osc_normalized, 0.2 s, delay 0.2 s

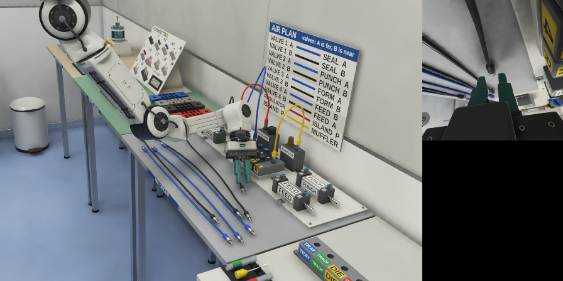R 727 -319 889, -42 -45 -79, 73 -68 0, 20. Base. Camera -377 -982 1615, 73 53 -42, 61 -79 5

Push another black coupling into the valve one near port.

[-0.004, -0.001, -0.035, 0.000, 0.000, 0.000, 0.57, 0.000, 0.000, 0.000]
